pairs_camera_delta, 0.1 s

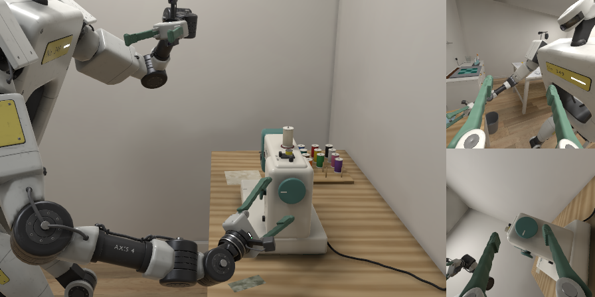R 131 131 1155, 61 -50 61, 50 84 19, 100. L -208 -310 1310, -34 37 -86, -93 -1 37, 124. Camera 709, 0 -95 -33

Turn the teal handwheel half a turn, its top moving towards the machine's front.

R: position x=-31 y=+3 z=-23 rotation rx=-5.5 ry=+0.8 rz=+0.0 | L: position x=+0 y=+0 z=+0
